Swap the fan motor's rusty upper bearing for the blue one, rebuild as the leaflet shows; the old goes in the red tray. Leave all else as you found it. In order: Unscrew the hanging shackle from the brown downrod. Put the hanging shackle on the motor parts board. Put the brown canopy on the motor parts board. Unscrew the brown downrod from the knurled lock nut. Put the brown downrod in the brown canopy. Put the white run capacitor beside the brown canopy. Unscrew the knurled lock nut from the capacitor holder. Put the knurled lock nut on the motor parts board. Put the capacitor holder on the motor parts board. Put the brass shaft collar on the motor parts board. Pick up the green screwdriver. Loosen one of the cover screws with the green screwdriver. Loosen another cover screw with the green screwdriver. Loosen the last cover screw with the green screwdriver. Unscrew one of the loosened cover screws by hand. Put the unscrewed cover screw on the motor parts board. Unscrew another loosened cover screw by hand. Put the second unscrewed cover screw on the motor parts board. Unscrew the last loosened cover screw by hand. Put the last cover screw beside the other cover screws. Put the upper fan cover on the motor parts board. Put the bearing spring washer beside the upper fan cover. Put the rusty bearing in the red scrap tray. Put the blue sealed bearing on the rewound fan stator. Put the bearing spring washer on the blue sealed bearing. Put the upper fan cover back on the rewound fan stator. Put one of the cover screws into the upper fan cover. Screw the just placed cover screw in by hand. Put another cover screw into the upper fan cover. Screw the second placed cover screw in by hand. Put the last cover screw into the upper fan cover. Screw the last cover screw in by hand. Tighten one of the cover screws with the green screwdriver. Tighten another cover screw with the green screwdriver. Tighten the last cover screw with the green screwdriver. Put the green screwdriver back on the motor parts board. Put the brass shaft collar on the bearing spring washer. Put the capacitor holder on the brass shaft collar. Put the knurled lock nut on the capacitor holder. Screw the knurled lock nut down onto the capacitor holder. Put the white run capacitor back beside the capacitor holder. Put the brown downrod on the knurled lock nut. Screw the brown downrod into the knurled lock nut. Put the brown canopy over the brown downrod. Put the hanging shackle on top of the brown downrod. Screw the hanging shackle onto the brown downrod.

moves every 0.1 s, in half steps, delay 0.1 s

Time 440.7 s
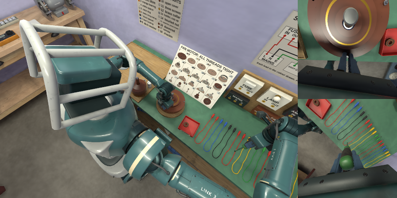C559 R614664292500600501594500534029e568619233 L523709365500600500542500409007e466641411

L498498501500612500500
L499498503501612502500
L499498503503614501500
L499498503502612499500
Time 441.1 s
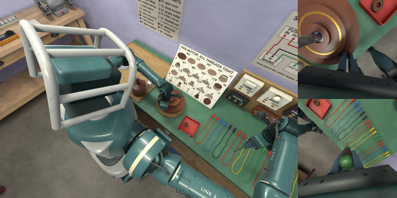C559 R614664292500600501594500534029e568619233 L523709364500600500452500412007e467638411

L499498503500614500500
L500498504500612500500
L500498504502612499500
L500498504502612499500
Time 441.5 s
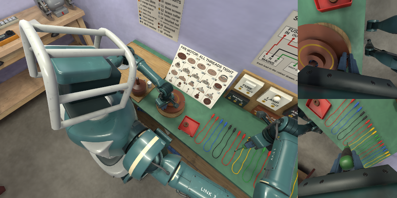C559 R614664292500600501594499534029e568619233 L523709364500600500405500467007e468635411

L500498504502612499500
L500498504500612500500
L502498504502612499500
L502498504502612499500
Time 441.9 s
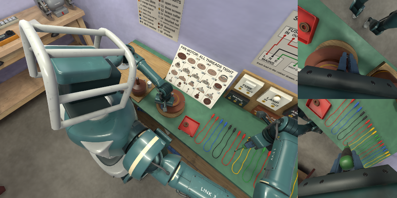C559 R614664292500600501594499534029e568619233 L522709364500600500412500548007e468633411

L502498504502612499500
L502498504500612500500
L504498503500614500500
L504498503501612497500
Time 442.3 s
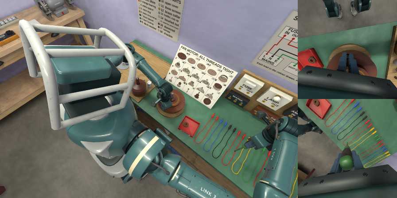C559 R614664292500600501594499534029e568619233 L522709364499600500477500597007e469631411

L504498503501596497509
L503498501500522500500
L502498499500436500500e502496499
L502500499500396500500
